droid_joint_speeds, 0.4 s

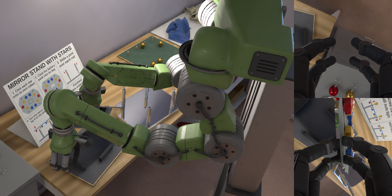R joints -32 -22 85 40 115 122 -144, 493 -55 259, 25 -30 -92, 59 -71 39, 0, tips 18 -10 143, 18 3 143, -18 4 144, -18 -9 145. L joints 5 -31 83 62 119 149 24, 444 228 271, 0 0 -100, 0 100 0, 24, tips 18 20 147, 18 -20 146, -18 -20 147, -18 20 146. Torso joints 831. Base. Camera 70 890 1172, 16 -76 -64, -96 -27 8

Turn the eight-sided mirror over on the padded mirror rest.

[0.51, 0.38, 0.05, -0.18, 0.17, 0.39, -0.72, 1.00, -0.001, -0.004, 0.003, 0.000, -0.002, -0.004, 0.000, -0.001, -0.006, 0.000, 0.000, 0.000, 0.00, 0.00, 0.00, 0.00, 0.00, 0.00, 0.00, 0.81, 0.000, 0.000, 0.000, 0.000, 0.000, 0.000, 0.000, 0.000, 0.000, 0.000, 0.000, 0.000, 0.000, 0.000, 0.000, 0.000]
